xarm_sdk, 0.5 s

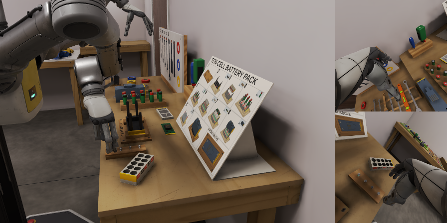R 383 -281 66, 0 0 -100, 23 -97 0, 68, tips 12 9 134, 25 93 135, 7 92 135, -11 43 71. L 560 368 326, 0 0 -100, -100 0 0, 104, tips 9 10 133, 25 -112 135, 6 -113 135, -11 -113 131. Base. Camera 419 -1038 448, 18 91 -36, 98 -21 -2
right.set_servo_cartesian([382.6, -281.1, 66.4, -179.7, 0.1, 13.2])
right.set_gripper_position(554)
right.move_thumb(11.7, 8.7, 134.2)
right.move_index(25.2, 92.8, 135.4)
right.move_middle(6.6, 92.3, 135.3)
right.move_ring(-10.6, 43.4, 71.3)
left.set_servo_cartesian([559.7, 368.1, 325.7, 179.8, -0.2, -90.0])
left.set_gripper_position(850)
left.move_thumb(8.8, 9.9, 133.1)
left.move_index(24.9, -112.5, 134.8)
left.move_middle(6.5, -112.6, 135.3)
left.move_ring(-11.4, -113.3, 131.3)
base.move(0.0, 0.0, 0.0)

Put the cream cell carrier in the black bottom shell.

right.set_servo_cartesian([421.1, -323.8, 66.0, -180.0, -0.2, 34.6])
right.set_gripper_position(555)
right.move_thumb(11.6, 8.4, 134.1)
right.move_middle(6.5, 92.5, 135.4)
right.move_ring(-10.6, 43.4, 71.4)
left.set_servo_cartesian([559.8, 367.9, 325.8, 179.9, -0.1, -90.0])
base.move(-0.2, 0.0, 0.0)
